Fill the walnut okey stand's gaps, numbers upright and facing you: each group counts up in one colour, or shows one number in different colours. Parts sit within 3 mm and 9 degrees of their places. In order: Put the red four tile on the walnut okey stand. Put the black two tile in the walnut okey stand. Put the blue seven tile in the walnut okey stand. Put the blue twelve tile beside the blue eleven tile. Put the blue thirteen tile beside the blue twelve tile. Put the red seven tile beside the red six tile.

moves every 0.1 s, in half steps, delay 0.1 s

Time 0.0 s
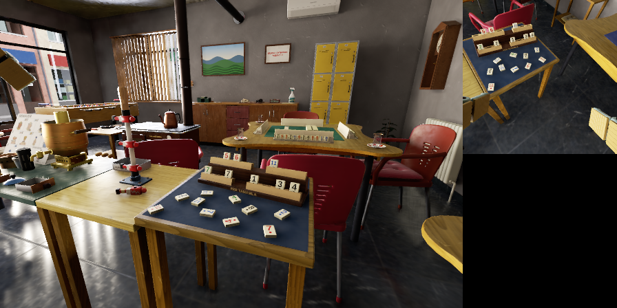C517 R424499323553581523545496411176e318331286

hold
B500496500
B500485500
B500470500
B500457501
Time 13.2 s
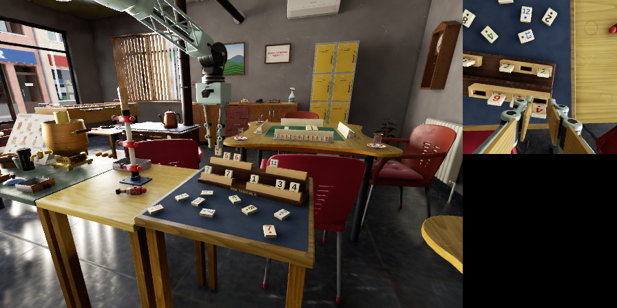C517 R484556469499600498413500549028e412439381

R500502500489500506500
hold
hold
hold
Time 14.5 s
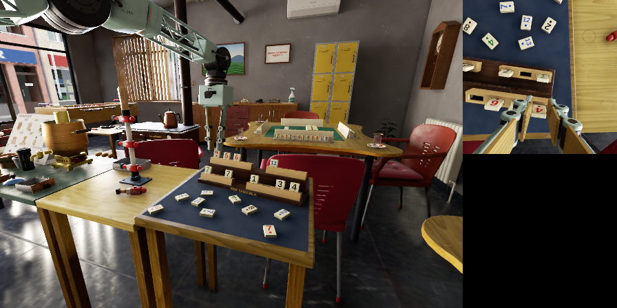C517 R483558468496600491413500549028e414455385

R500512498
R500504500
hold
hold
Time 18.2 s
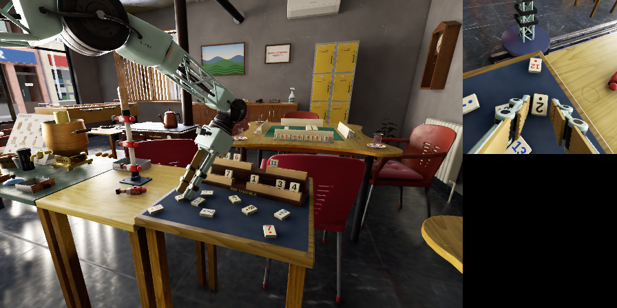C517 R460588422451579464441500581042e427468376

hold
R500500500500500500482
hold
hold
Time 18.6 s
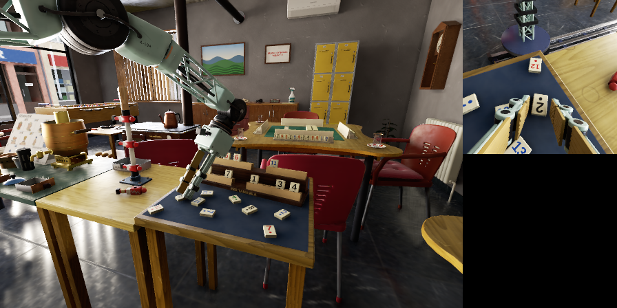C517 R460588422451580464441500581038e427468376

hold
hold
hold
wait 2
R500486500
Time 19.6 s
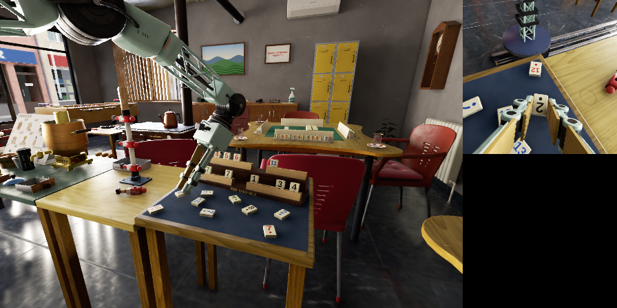C517 R460583422452580465440499580028e426460375

R547420501531492482500
R566424504537490479500
R585430506542488474500
R601438505547488469500
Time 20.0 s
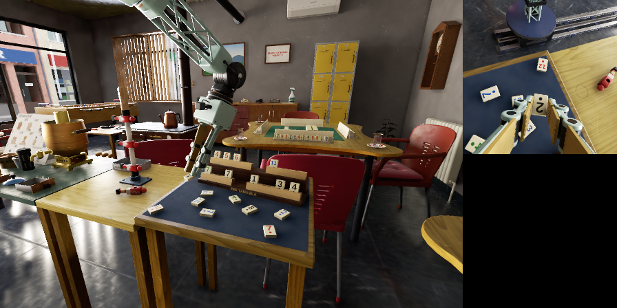C517 R467567422462590479435491576028e424432366

R611450505550488466500
R617462506550488464500
R621478505550488462500
R617490504545490461500
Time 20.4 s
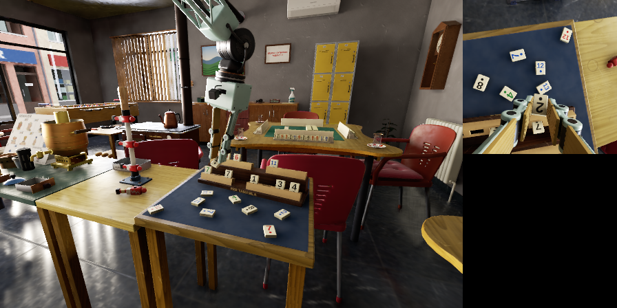C517 R489555424482598508425481564028e426411350

R608504500538494462500
R598514500532496463500
R585526498526496466500
R572538494519498472500
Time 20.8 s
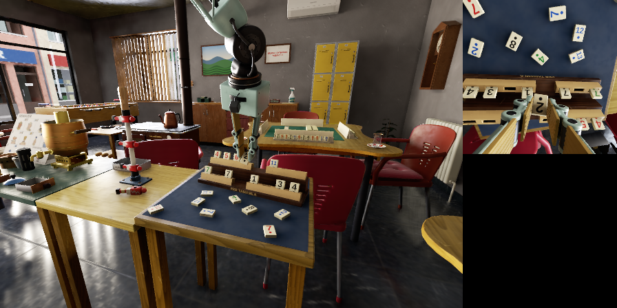C517 R515554425507592539416485551028e430406339

R562546494515500475500
R547556491512500477500
R532566488506500478500
R514560489501502485500
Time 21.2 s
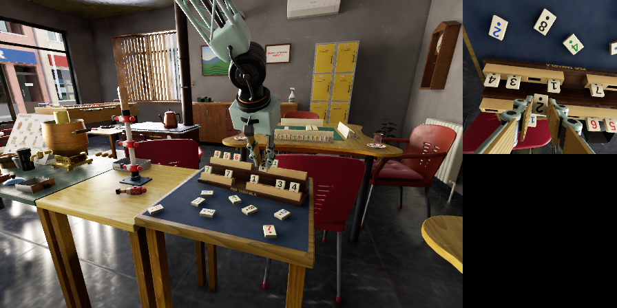C517 R529563423522584549413494548028e436412336

R502544491498502492500
R497520496
hold
R496502501500500500500
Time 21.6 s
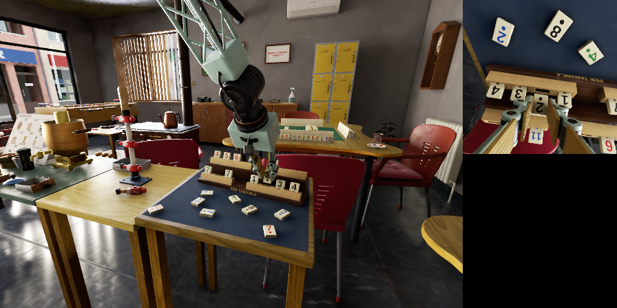C517 R531572421528582550413500549028e438416337

R498502500
hold
hold
R500504498
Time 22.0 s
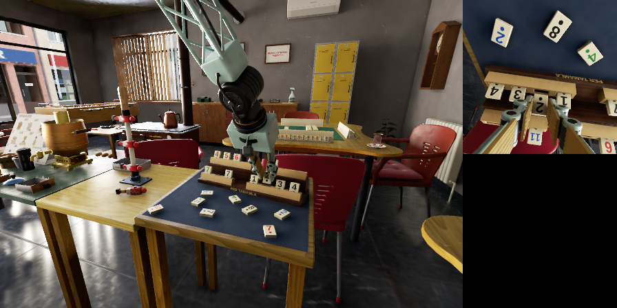C517 R530572421528582550413500549028e438416337

R500510498
R498516498
R497518496
R497518494
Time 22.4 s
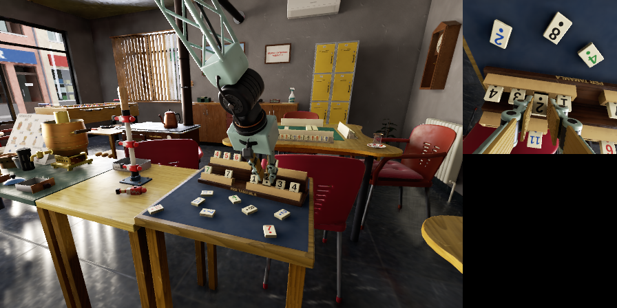C517 R530574421528582550413500549028e439417338

R497516494
R500510498
hold
R500500500
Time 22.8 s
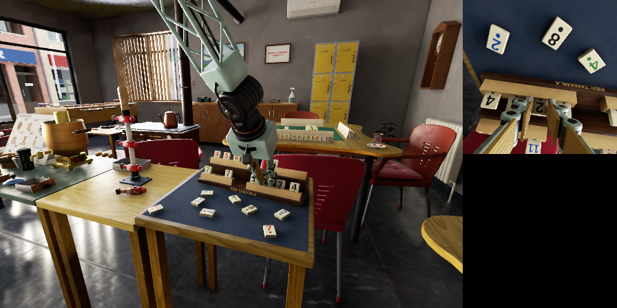C517 R530578420528582550413500549028e440419338

hold
R500500500500500500510
R500500500500500500506
hold
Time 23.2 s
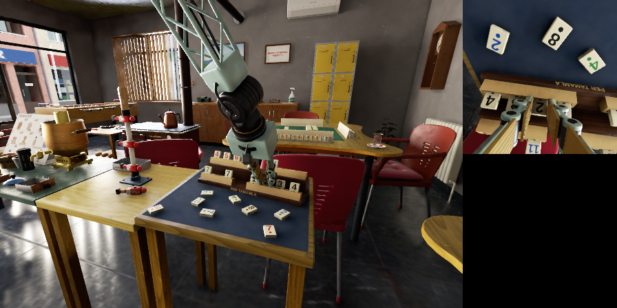C517 R529578420528582550413500549028e440419338

hold
R500498500
R500482498
R497460494
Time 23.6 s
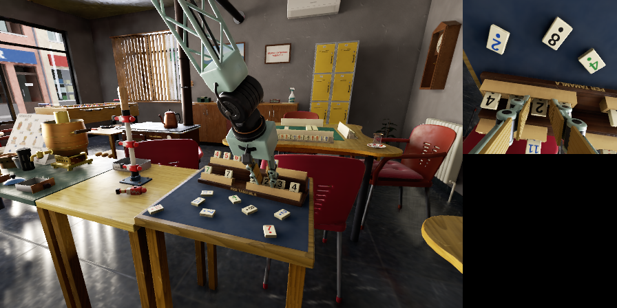C517 R529578420528582550413500549039e439419338

R489452488498490500500
R481458483496476499500
R468472474496460499500
R454480464493448497507
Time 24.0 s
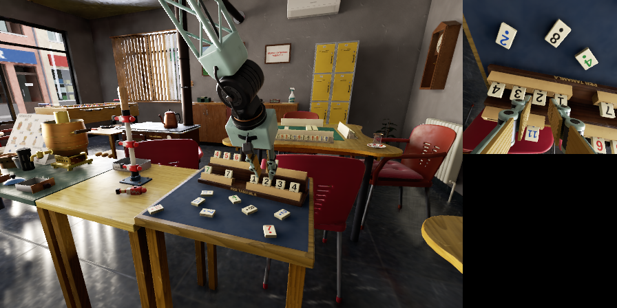C517 R528569418525582551409502542035e437412334

R445490458491438498500
R439496457489430498500
R438506455490428500500
R437510457490428500500
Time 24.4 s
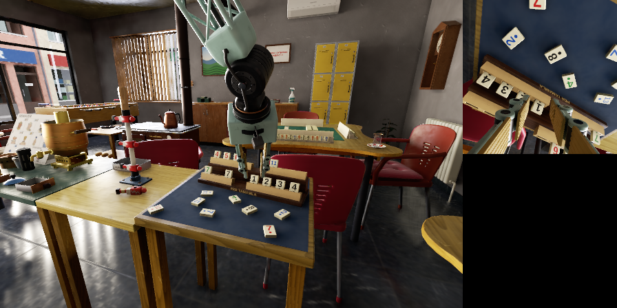C517 R518566411510584553401507507042e439408327

R437516459488428500500
R438518461487428498500
R438522463488428500500
R438526463488428500500
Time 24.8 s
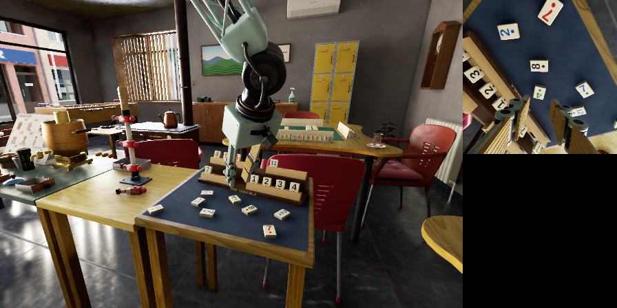C517 R504568401484589543413509451042e441411326

R441532467488430500500
R444536472488432500500
R455538478488442500500
R467538486488454500500
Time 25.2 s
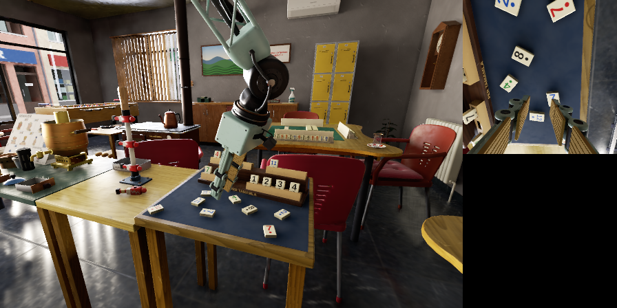C517 R492574394468592525448505415042e442417331

R478532490492468500500
R487522498496480501500
hold
R500504500498498500500
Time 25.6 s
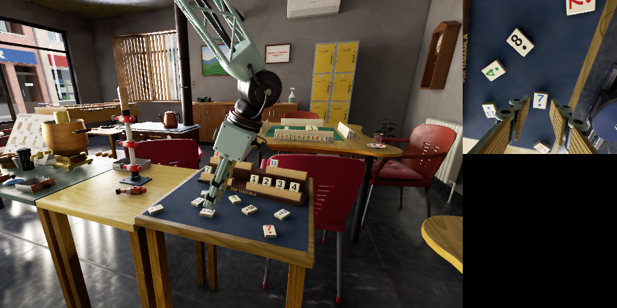C517 R487580392465593512470501405042e442423337

hold
R500500500
hold
hold
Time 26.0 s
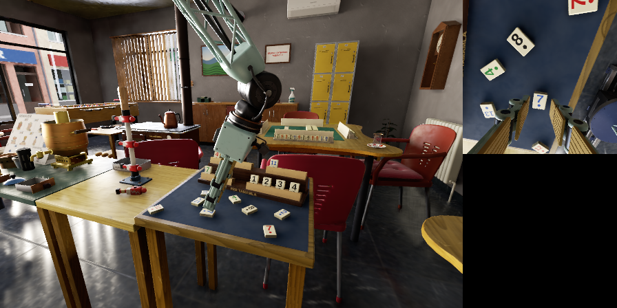C517 R487581392464593510472500404042e442423338

R498516500
R496528501
R494534503
R496526503
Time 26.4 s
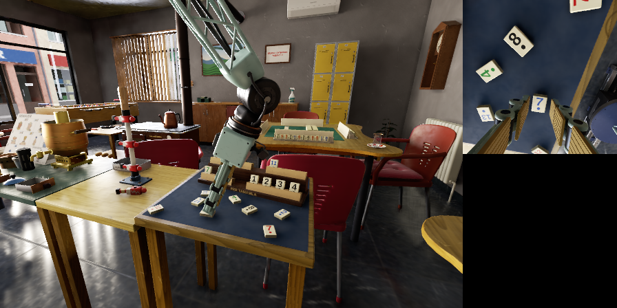C517 R486585392464593510472500404042e442425339

R498518500
R500512500
hold
hold
